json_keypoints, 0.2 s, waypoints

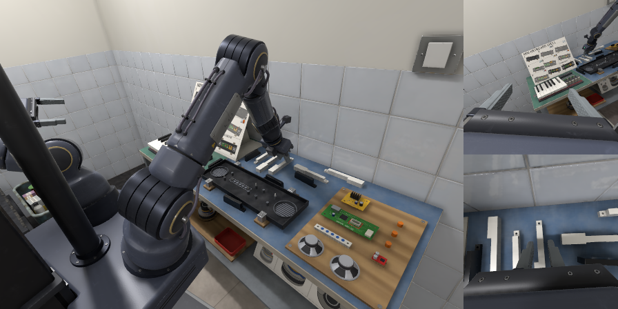R 632 -228 30, 47 -12 -87, -24 -97 0, 27. L 216 486 297, 87 -44 -22, -49 -78 -38, 110. Base. Camera -137 -533 546, 70 51 -51, 54 -84 -10
{"right": {"points": [575.4, -213.6, 134.4, 637.8, -205.6, 29.6, 626.4, -250.8, 29.7]}, "left": {"points": [111.9, 539.2, 322.4, 184.4, 435.2, 272.0, 248.3, 537.2, 321.0]}, "base": [0.0, 0.0, 0.000]}

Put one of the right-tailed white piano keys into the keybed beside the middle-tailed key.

{"right": {"points": [578.4, -213.9, 120.6, 640.9, -205.4, 15.9, 629.5, -250.6, 15.8]}, "left": {"points": [111.6, 539.0, 322.6, 184.2, 435.0, 272.2, 248.1, 537.0, 321.3]}, "base": [0.4, 0.9, 0.000]}
